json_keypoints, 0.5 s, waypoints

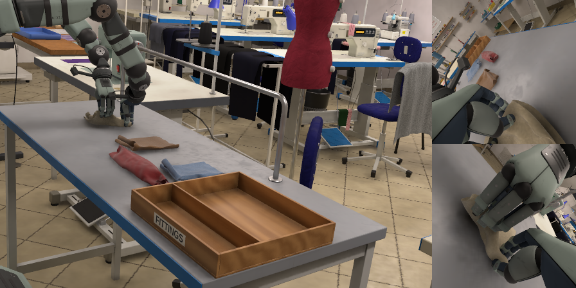R 542 -120 833, 2 4 -100, 25 97 4, 7, tips 14 33 102, 17 50 104, 4 54 104, -11 51 102. L 468 -90 865, -1 1 -100, 12 99 1, 0, tips 13 -35 102, 17 -48 104, 3 -48 104, -11 -45 103. Base. Camera -321 -1731 1354, 59 75 -30, 80 -59 9
{"right": {"points": [539.4, -124.4, 953.0, 538.2, -133.2, 832.5, 545.0, -107.1, 833.6], "thumb": [14.1, 32.7, 102.2], "index": [17.0, 50.4, 104.1], "middle": [3.5, 54.2, 104.3], "ring": [-10.8, 51.1, 102.4]}, "left": {"points": [469.3, -90.7, 984.7, 469.1, -79.7, 864.8, 466.7, -99.8, 864.7], "thumb": [13.4, -35.0, 102.3], "index": [17.3, -48.0, 104.5], "middle": [3.2, -47.8, 104.3], "ring": [-10.5, -45.1, 102.7]}, "base": [0.0, 0.0, 0.000]}

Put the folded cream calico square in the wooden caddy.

{"right": {"points": [540.0, -121.7, 952.2, 539.6, -127.3, 832.0, 544.7, -107.9, 832.7], "thumb": [14.1, 37.5, 101.2], "index": [17.0, 47.4, 103.1], "middle": [3.5, 51.0, 104.4], "ring": [-10.8, 49.1, 102.4]}, "left": {"points": [469.2, -90.7, 984.8, 469.1, -79.9, 864.9, 466.7, -99.7, 864.7], "thumb": [14.0, -39.3, 101.3], "index": [17.1, -44.0, 103.1], "middle": [3.3, -46.7, 103.7], "ring": [-10.0, -45.0, 102.1]}, "base": [0.1, 0.0, 0.000]}
